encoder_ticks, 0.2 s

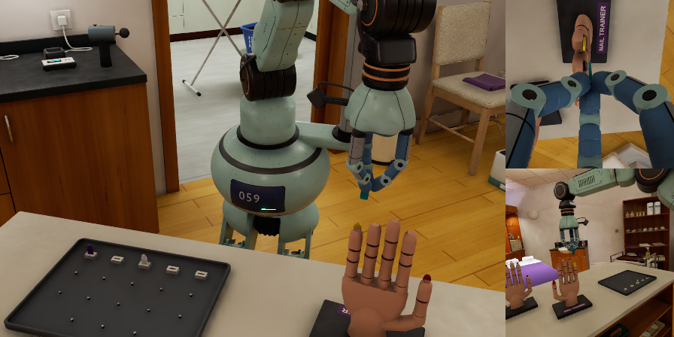R joints -29 30 58 -4 86 -113, 511 275 307, 0 0 -100, -79 61 0, 0, tips 0 -7 147, 7 5 147, -5 3 147. Torso joints 285. Base. Camera 1192 267 684, -85 -21 -48, -25 97 1
1716,2393,2708,2008,3023,764,0,0,-7,147,7,5,147,-5,3,147,285,0,0,2048

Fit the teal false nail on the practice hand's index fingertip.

1680,2483,2555,2009,3086,808,0,0,-2,145,1,-2,144,-3,2,146,285,0,0,2048
